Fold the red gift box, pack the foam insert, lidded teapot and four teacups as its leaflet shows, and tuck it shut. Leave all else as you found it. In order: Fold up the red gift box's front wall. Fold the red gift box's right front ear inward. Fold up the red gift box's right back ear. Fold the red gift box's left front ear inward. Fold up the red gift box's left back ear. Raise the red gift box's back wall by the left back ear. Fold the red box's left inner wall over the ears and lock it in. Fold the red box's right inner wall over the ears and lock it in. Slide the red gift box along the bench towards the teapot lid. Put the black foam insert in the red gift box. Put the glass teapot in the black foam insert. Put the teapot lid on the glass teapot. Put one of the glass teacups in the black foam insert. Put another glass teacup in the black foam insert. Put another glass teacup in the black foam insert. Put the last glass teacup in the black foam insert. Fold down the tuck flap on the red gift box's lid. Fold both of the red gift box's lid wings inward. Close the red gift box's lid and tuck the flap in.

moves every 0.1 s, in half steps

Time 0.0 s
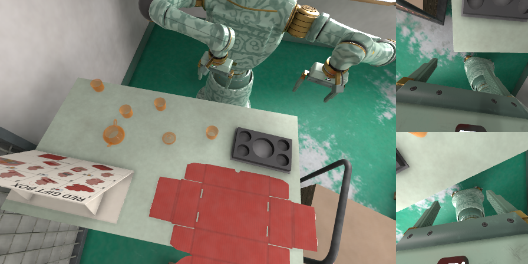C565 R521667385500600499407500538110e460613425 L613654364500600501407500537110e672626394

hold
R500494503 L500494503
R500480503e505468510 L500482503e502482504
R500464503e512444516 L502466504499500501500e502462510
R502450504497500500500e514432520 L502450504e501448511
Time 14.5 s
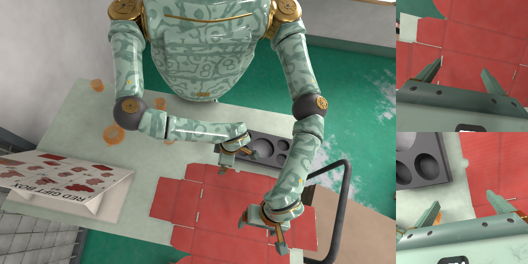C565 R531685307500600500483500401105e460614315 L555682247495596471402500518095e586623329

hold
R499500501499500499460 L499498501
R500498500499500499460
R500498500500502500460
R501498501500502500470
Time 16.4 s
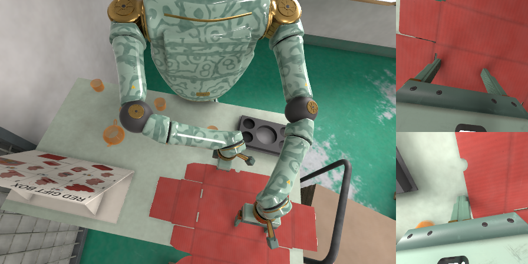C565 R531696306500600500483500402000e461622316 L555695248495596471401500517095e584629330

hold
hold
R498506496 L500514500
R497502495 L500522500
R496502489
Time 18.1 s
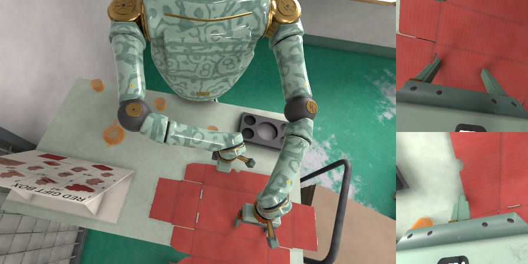C565 R530693304500600501483501402000e460620316 L555695248495595470401500516095e584630330

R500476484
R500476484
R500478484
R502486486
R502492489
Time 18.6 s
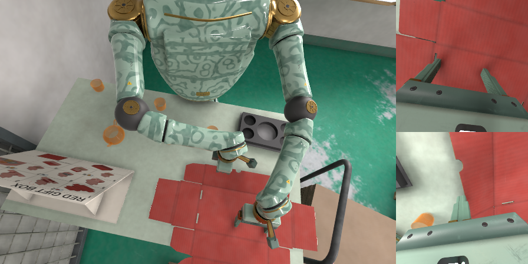C565 R530687302500600501483501402000e460618315 L555695248495595470401500516095e584630330

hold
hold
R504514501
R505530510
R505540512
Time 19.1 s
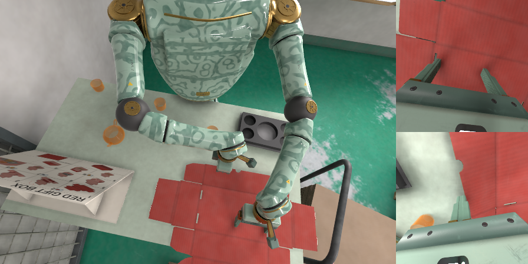C565 R530690303500600500482500402000e460619315 L555695248495595470401500516095e584630330

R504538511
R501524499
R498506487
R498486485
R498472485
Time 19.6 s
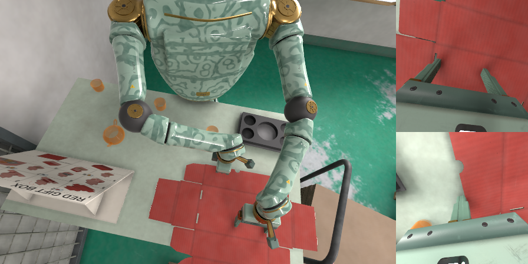C565 R530694303500600500483500401000e461622316 L555695248495595470401500516095e584630330

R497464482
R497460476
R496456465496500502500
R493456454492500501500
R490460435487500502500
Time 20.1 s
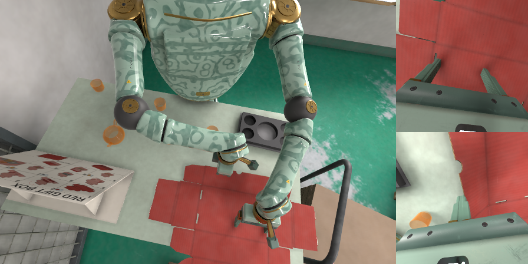C565 R529683298500600499483498401000e460615315 L555695248495595470401500516095e584630330

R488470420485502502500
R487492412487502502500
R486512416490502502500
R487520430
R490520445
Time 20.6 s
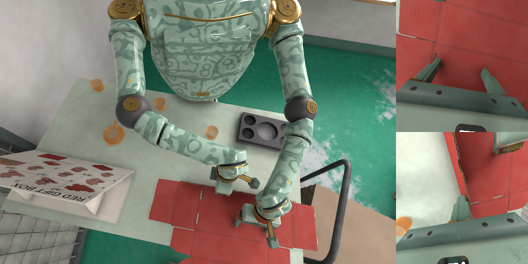C565 R526680279499600490483490402000e462615315 L555695248495595470401500516095e584630330

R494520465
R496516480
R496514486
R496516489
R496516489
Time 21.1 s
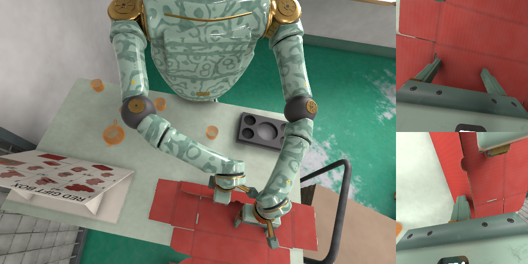C565 R525683274498599489483489402000e464617316 L555695248495595470401500516095e584630330

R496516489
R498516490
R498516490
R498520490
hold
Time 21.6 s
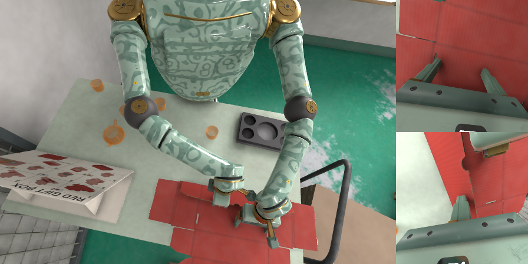C565 R525685272498599489483489402000e466618316 L555695248495595470401500516095e584630330

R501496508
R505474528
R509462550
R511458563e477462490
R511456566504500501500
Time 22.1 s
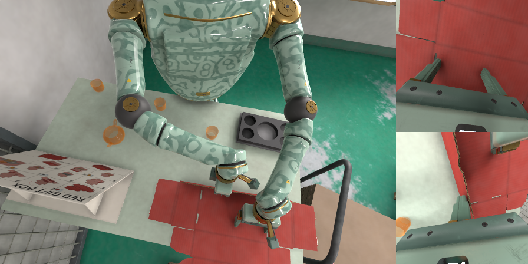C565 R526678282498599489483489402000e461613315 L555695248495595470401500516095e584630330

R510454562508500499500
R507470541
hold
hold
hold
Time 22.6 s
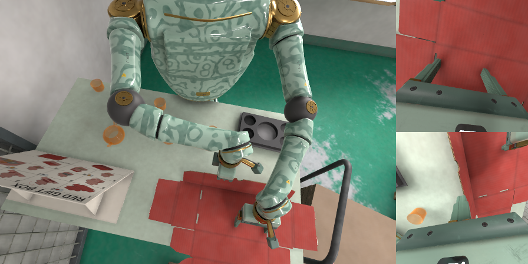C565 R528672290499600492482492402000e459608314 L555695248495595470401500516095e584630330

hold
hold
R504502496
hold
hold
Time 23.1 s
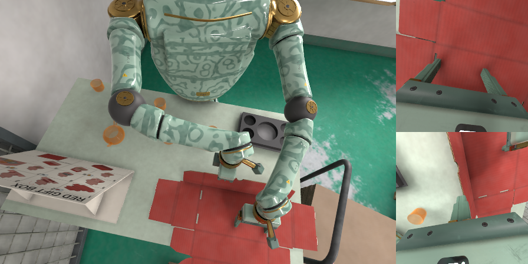C565 R528672290499600492483492402000e459608314 L555695248495595470401500516095e584630330

hold
R463510518504498498500
R426518539508498499500
R407522548511498499500
R414528546511498499500
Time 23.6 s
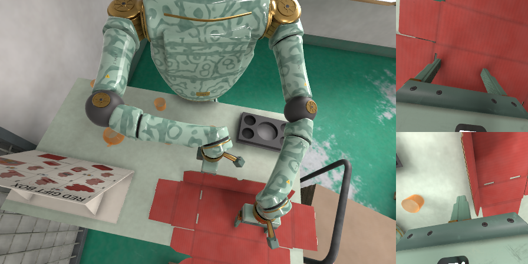C565 R514675298500600497484497401000e446609313 L555695248495595470401500516095e584630330

R447550530
R476570509
R481572494
R466556484497500500500
R454524467494500500500
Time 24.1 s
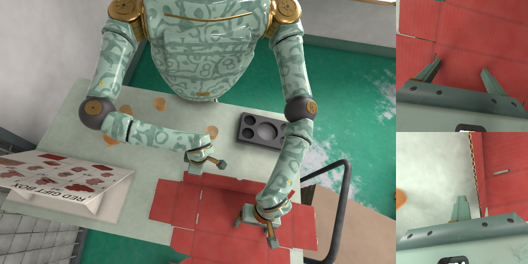C565 R505690299500600498484498401000e436618315 L555695248495595470401500516095e584630330

R453496451493500499500
R466482436493500496500
R481480427493500496500
R505480425494500495500
R527480427494500492500
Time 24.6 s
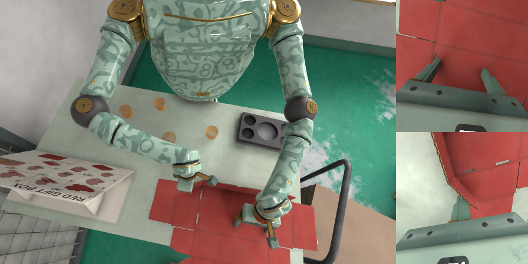C565 R499686282504600492484493402000e432617316 L555695248495595470401500516095e584630330

R546482436495500490500
R562488448495498488500
R575496470495498485500
R579502489496498483500
R571508510495500485500
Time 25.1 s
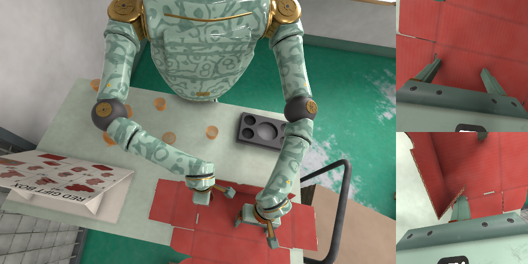C565 R516684273516598489485492402000e444620315 L555695248495595470401500516095e584630330

R561516525496500486500
R544520531498500490500
R530516526499498492500
R504496504501500499500
R482474478502500504500
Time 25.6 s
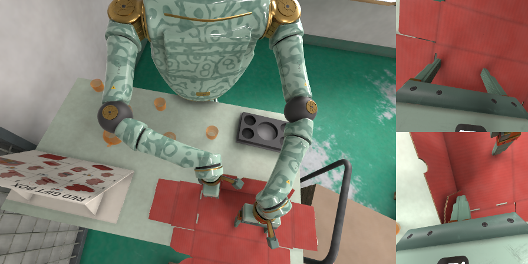C565 R523685278521597488484491402000e447623315 L555695248495595470401500516095e584630330

R463458467501500508500
R454454473502500510500 L502522504
R452448482504502511500 L502520504
R453444490502502513500 L502518504
R455440500501500511500 L502518510
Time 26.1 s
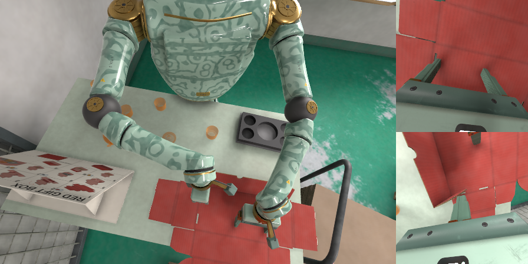C565 R511671273512599489484491402000e442614314 L555695248495595470401500516095e584630330

R455444500499500510500 L504518520
R444486485482502514500e462474504 L505518531
R430536468461504517500 L507518538
R419568455452504519500 L508518539
R416576453450504517500 L508518542e538506515
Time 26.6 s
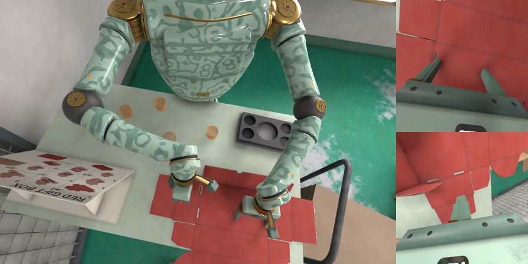C565 R494676266498593462485463408000e430611315 L556695254495595469401500516095e592631333

R429578459454504516500 L508518542
R447574469463502512500 L510518543
R472546483479502508500 L510518543
R491518495492500503500 L510518543
L508518545
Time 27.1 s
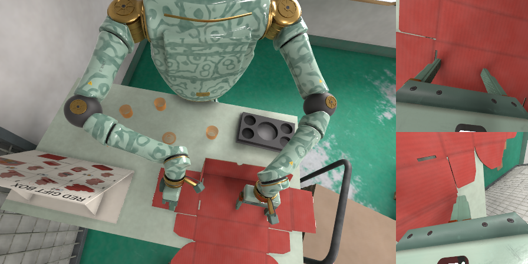C565 R484688261491582443487443419000e425620318 L557695262495595469401500517095e602631337

L508520539
L506522524
L502524510
hold
hold
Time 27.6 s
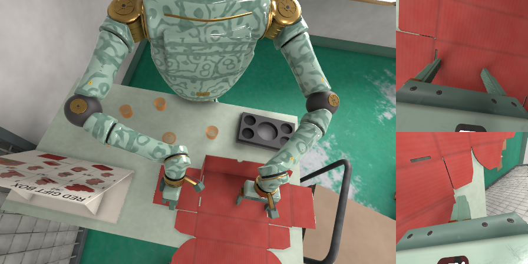C565 R484688261491582443487442419000e425620318 L558695266495595469401500517095e605632339

hold
hold
L503524505
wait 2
R499512483
R500524470500498500500
R498528472
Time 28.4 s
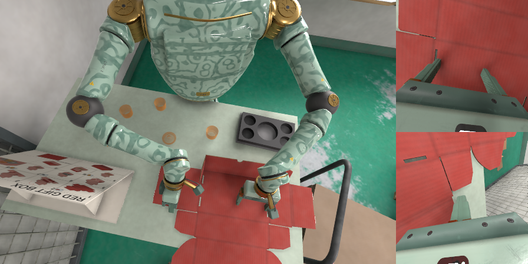C565 R484690258492582443488443419000e426622318 L558695266495595470401500517095e605632339

R500524482500498500500
R501522490500498500500
R502520494
R503512497
hold
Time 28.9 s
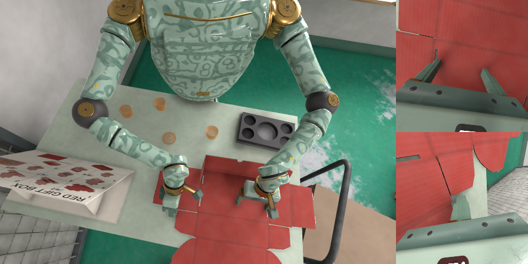C565 R484694256492582443489442419000e428624319 L558695266495595469401500517095e604632339

hold
R504506498
R508504497
R514504496
R520502496
hold
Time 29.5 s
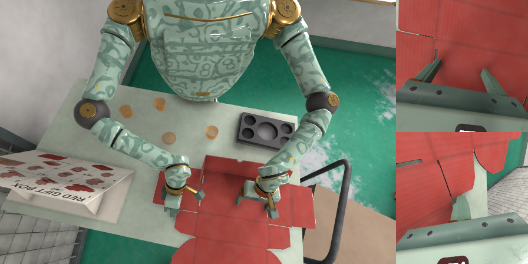C565 R486694256492582443489442419000e430624318 L558695266495595469401500517095e605632339

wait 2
R508502497
R510500495
R511492496
R511482496
R514474496
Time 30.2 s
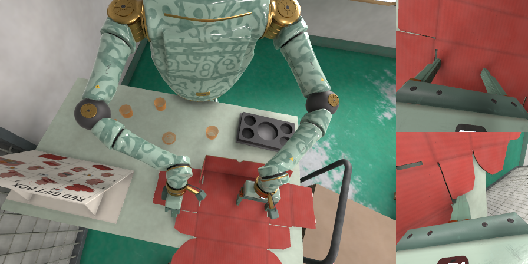C565 R486692255491582443489443419000e430624318 L558695266495595470401500516095e605632339

R515472498
R517474496
R518476497e505482494
R515484498
hold
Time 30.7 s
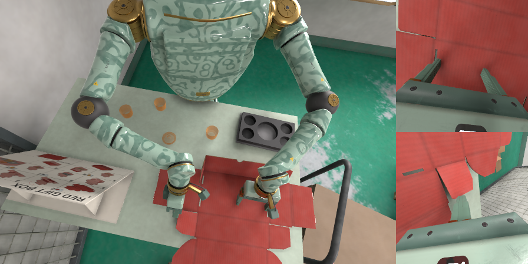C565 R488686255491582443489442419000e431620317 L558695266495595470401500516095e605632339

hold
R499516499
R489530501
R485538502 L500524506
R489536501
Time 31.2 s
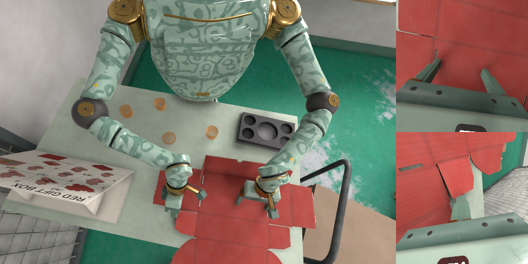C565 R486691255492582443489442419000e429622318 L558695266495595470401500516095e605632339

R499522499
R511506499
R515486498
R518472497
R522462496
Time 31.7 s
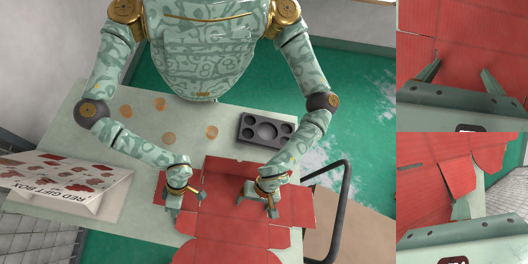C565 R487691255491582443489442419000e430623317 L558695266495595470401500516095e605632339

R531460495
R543458493
R558462492500498497500
R573474487501496496500
R581486484500496494500e563492492
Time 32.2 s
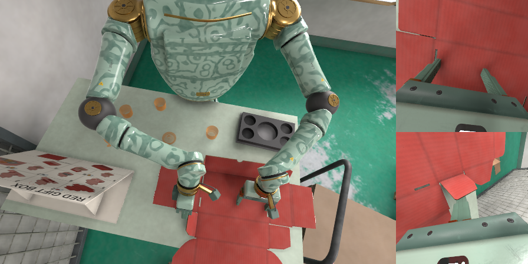C565 R498681254493582443489443419000e438618315 L558695266495595470401500516095e605632339

R579504479498494493500
R576520477498494493500
R563532481498494493500
R549538487500496494500
R535536494
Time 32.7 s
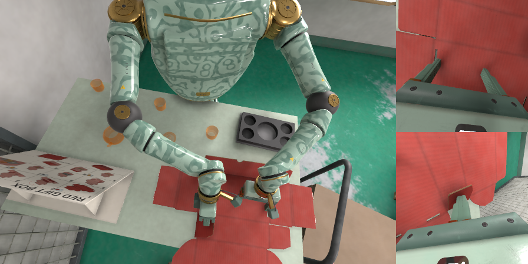C565 R514685249499582442489442419000e454623315 L558695266495595470401500516095e605632339

R528532495
R527530497
R521524497
R500502500
R480480501 L500522506
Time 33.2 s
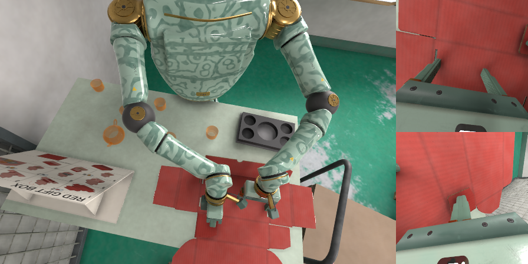C565 R520691249500582442489442419000e461626317 L558695266495595470401500516095e605632339

R466464502 L500512506
R462456504500502503500 L500500506
R452452506 L501476501503500500500
R445448510500504506500e444462491 L501448496500498500500
R442444518500504506500e444456494 L498424490500496500500
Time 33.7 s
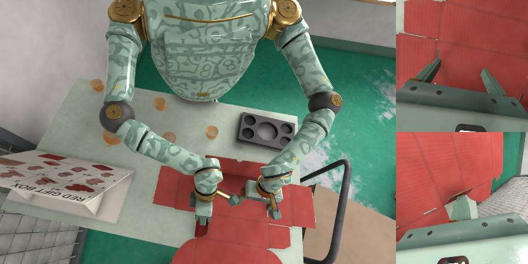C565 R510680250498581442489442419000e447619314 L558690266495595471401500516095e606629338

R450448523502506504515 L498416487
R480468520505520491500 L498414485501496499500
R514492518509536478532 L502420491501500499483
R536502516510548471500 L516442522504520493500
R542504519511556467521 L532464555508544485473
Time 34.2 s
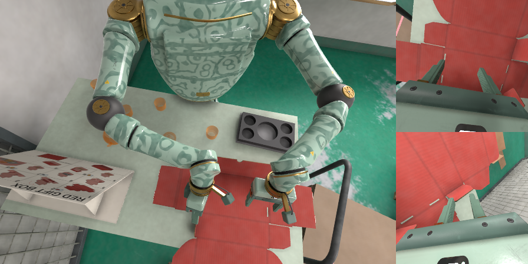C565 R507673255495585447464449422035e445615314 L559670265496596472402502519078e607619336

R545504521510562464500 L543472578510562482500
R548506521510564464523 L549472586512572481477
R550506522512568465500 L551478590514576481500
R550506522512570468517 L552488592516578482477
R548508521511570470500 L550510592516578485500
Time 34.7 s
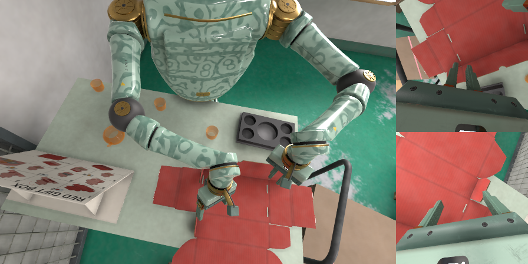C565 R520675260495591459413476457096e458617315 L571663287498599483433511574011e623615347

R547510520511570470500 L549536589515578486489
R538518517512570471500 L543558581515578489500
R525530514511566475500e537508509 L537570570515576492500
R513552509508544485500 L530572556515570495500
R506570502502520494500 L524564545512560495500
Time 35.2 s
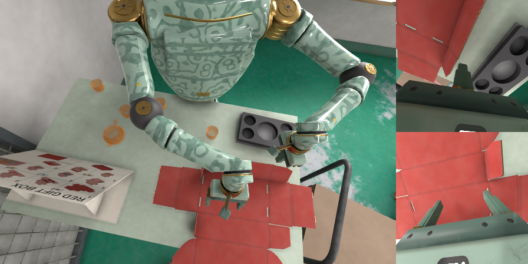C565 R529682264496595471401499511096e469620318 L582677306499600497497503600000e632621360

R501570501 L513540528507534498500
R499556501499500499500 L504514511503512500500
R497540500
R500528500
R500522500
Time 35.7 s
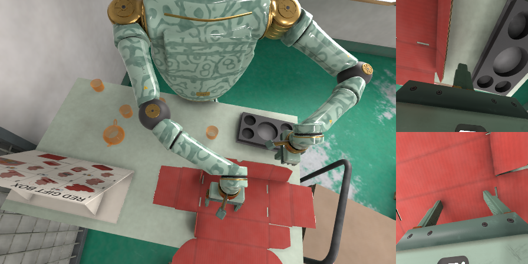C565 R529694264496595470401500514096e473626321 L583682310500600500513500599000e633624362

hold
hold
hold
hold
hold
L502502494
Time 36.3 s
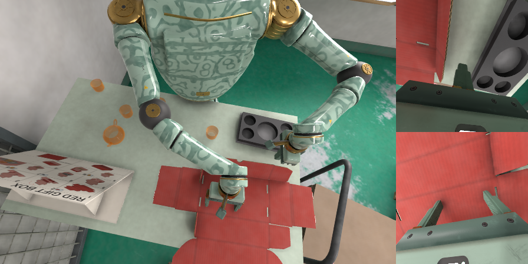C565 R529694264495595470401500514096e473627321 L583682310500600500512500599000e633624362

hold
hold
hold
L501538496
L505568494500498500500
L525562484497498500500
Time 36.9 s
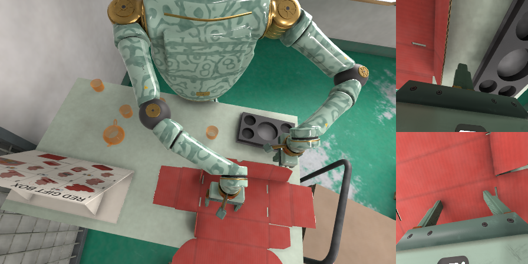C565 R529694264495595470401500514096e473627321 L584689309500600500512500599000e632627362

L542534470494498500500
L549510453493500502500
L544494441495500503500
L524478430493500505500
L498468429495500506500
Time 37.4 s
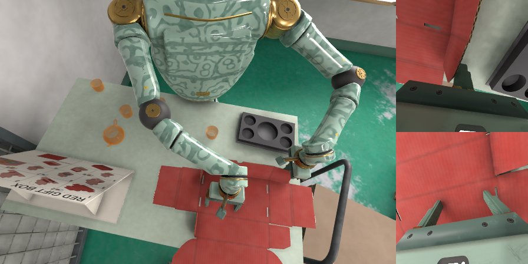C565 R529694264495595470401500514096e473627320 L594692297497600495511505599000e631628362

L475464432495500506500
L457466440496500507500
L441470456498502509500
L429476469498502511500
L421490486501500514500
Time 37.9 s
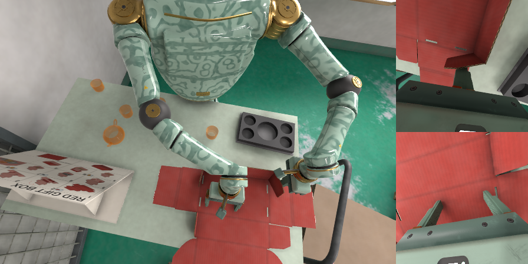C565 R529694264495595470401500514096e473627321 L582683284490599493512509599000e622628351

L421500505501500517500
L431514524501502517500
L445524535501502514500
L464530538502502513500
L478524531
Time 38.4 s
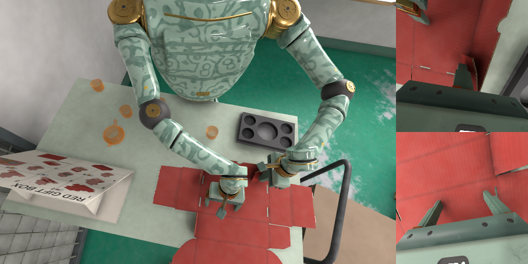C565 R529694264495595470401500514096e473627321 L566686289478597493511509599000e621632351

L499498507501500501500
L516470482501500496500
L532452467499498492500
L539446468499498489500
L545444473499500489500
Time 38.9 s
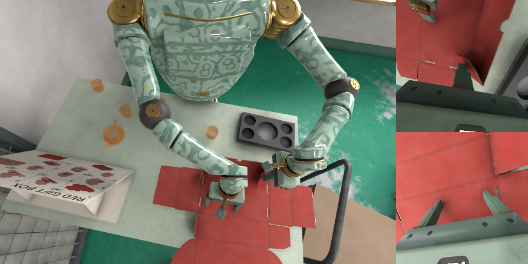C565 R529694264495595470401500514096e473627321 L569680288480598493511509599000e621627350

L545442479499500489500
L544438486499498492500
L543442485497498492500
L543480455485498492500
L540522418471498496500
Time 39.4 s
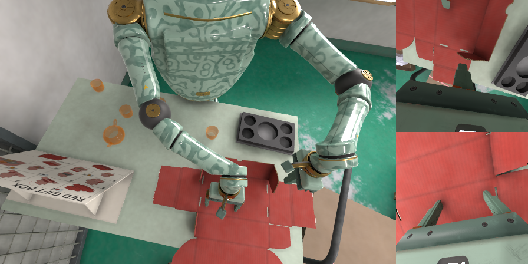C565 R529694264495595470401500514096e473627321 L582665281489599488511513599000e624619349

L539552396464498498500
L541560387460498497500e478542494
L541564384457498497500
L541564387457498497500
L537568404461496495500
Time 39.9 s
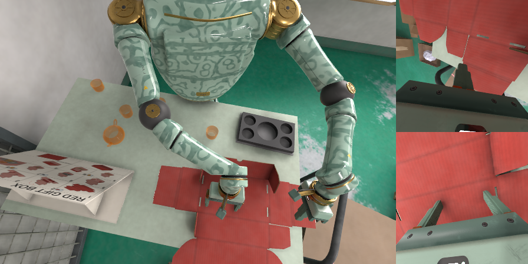C565 R529694264495595470401500514096e473627320 L592680253491589456510545589000e616630346

L529566424469496496500
L517544456480498498500
hold
L501506496496500499500
L500504497
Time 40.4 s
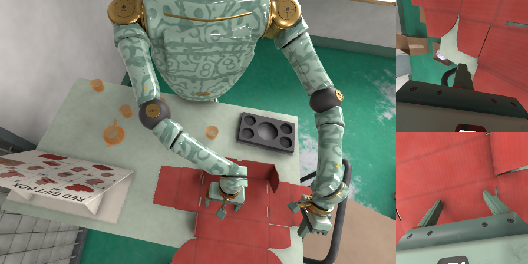C565 R529694264495595470401500514096e473627320 L596689243493582443509557581000e611635345

hold
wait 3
L500504497
hold
hold
hold
